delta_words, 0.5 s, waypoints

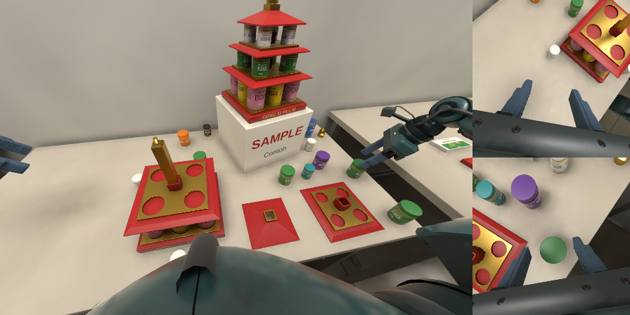R 435 369 382, -33 91 23, 57 0 82, 67. L -443 223 232, 39 86 32, 64 0 -77, 60. Base. Head -10 44. Camera 1195, 0 69 72, 100 0 0

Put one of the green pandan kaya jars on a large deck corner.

R down 40 away 1 tipaway 0 L up 1 B500500500
